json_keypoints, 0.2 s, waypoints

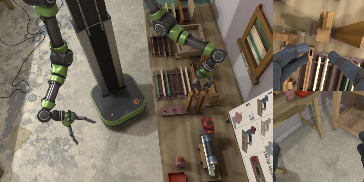R 517 -347 186, 74 37 -56, 41 -91 -6, 126, tips 0 -75 146, 12 74 147, -12 74 147. L 628 377 221, 22 -8 -97, -34 -94 0, 31, tips 0 25 145, 12 -23 146, -12 -23 146. Base. Camera 1074 -216 1395, -46 18 -87, 48 88 -7
{"right": {"points": [427.6, -390.8, 253.7, 486.8, -280.4, 190.2, 546.3, -413.6, 182.0], "thumb": [0.0, -74.8, 145.6], "index": [11.5, 73.6, 146.7], "middle": [-11.5, 73.6, 146.7]}, "left": {"points": [601.6, 386.8, 337.8, 619.9, 353.0, 221.3, 637.1, 400.8, 221.2], "thumb": [0.0, 24.5, 145.3], "index": [11.5, -23.3, 146.1], "middle": [-11.5, -23.3, 146.1]}, "base": [0.0, 0.0, 0.000]}

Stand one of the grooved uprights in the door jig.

{"right": {"points": [426.9, -391.1, 253.7, 486.2, -280.6, 190.3, 545.7, -413.8, 182.2]}, "left": {"points": [606.4, 385.2, 337.8, 624.4, 350.7, 221.4, 642.6, 398.4, 221.3], "thumb": [0.0, 24.2, 145.5], "index": [11.5, -23.7, 146.2], "middle": [-11.5, -23.7, 146.2]}, "base": [0.0, -0.1, 0.000]}
